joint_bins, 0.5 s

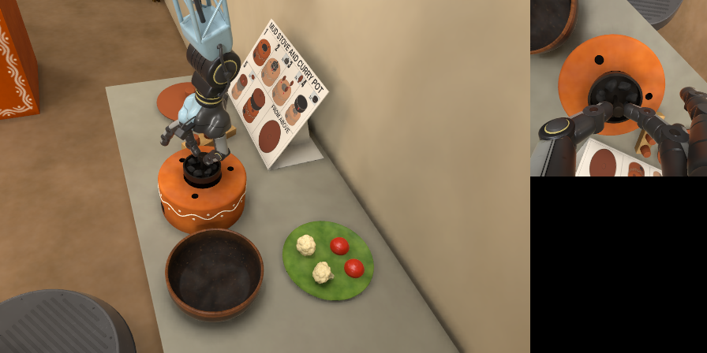R joints 43 50 15 117 -17 19 -107, 539 -245 192, 0 13 -99, -2 99 13, 12, tips 0 -19 175, 30 94 177, 0 16 177, -30 94 177. Torso joints 747. Base. Camera -23 -756 923, 60 34 -73, 58 -81 9

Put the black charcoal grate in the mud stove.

126 132 127 126 127 126 129 0 128 128 128 128 128 128 128 128 128 128 128 128 128 128 128 128
